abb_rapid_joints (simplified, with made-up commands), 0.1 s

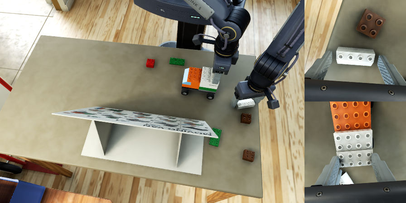R joints -30 76 31 72 -52 64 -19, 407 198 112, 0 0 -100, -99 -12 0, 57. L joints 29 48 10 103 -53 33 -129, 434 331 21, 0 0 -100, 47 -88 0, 82. Torso joints 527. Base. Camera 899 169 773, -42 -20 -88, -33 94 -5
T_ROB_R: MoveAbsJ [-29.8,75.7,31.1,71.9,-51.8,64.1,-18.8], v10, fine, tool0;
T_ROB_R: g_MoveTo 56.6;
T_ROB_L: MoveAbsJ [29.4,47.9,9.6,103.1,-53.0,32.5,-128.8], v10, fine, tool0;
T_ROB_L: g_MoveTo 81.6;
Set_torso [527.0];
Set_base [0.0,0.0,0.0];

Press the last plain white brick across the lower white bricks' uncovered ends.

T_ROB_R: MoveAbsJ [-29.9,76.3,30.8,71.7,-52.0,63.7,-18.8], v30, fine, tool0;
T_ROB_R: g_MoveTo 45.4;
T_ROB_L: MoveAbsJ [29.4,48.2,9.4,103.0,-53.2,32.3,-128.7], v30, fine, tool0;
Set_base [0.1,-0.1,0.0];
